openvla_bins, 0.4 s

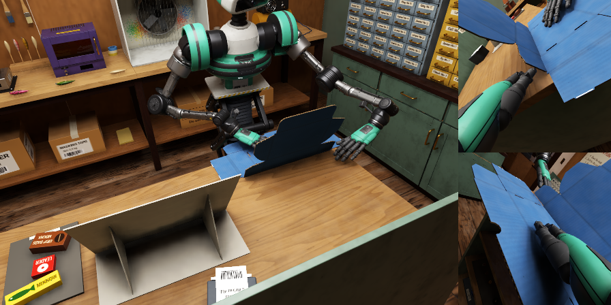R 120 9 1390, 29 84 46, 85 -1 -52, 30, tips 55 104 74, 27 144 96, 4 154 101, -18 145 97, -40 125 83. L 500 9 1304, -3 84 54, 88 -23 41, 30, tips 58 -103 74, 26 -143 97, 5 -153 102, -18 -145 97, -40 -124 84. Base. Camera 1584, -6 -81 -58

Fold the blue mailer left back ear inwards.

128 128 128 128 128 128 39 128 128 128 128 128 128 128 128 128 128 128 128 128 128 128 121 105 147 130 137 130 80 128 128 128 128 128 128 128 128 128 128 128 128 128 128 128 128 128 128
